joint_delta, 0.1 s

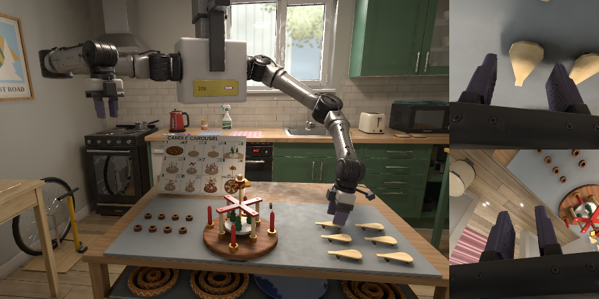R joints 80 91 -78 130 91 -91 10, 340 -430 1287, 1 0 -100, -48 87 0, 28. L joints 57 34 -93 57 88 -57 -94, 553 287 915, -8 -16 -98, 90 -44 0, 62. Torso joints 591. Base. Camera 1216 -350 1360, -92 31 -23, 33 95 -1

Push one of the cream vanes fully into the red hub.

L496494501489501503495500
